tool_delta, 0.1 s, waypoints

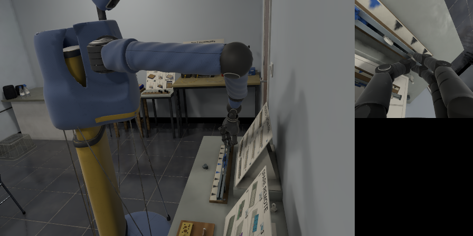R 229 718 1354, -7 94 33, -40 -33 85, 0, tips 0 -6 174, 15 6 178, -15 2 176. Base. Camera 798, -4 37 93, 99 10 0

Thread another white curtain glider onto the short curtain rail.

R505495499500500500500t500522488i500481491m500483491 B500500499
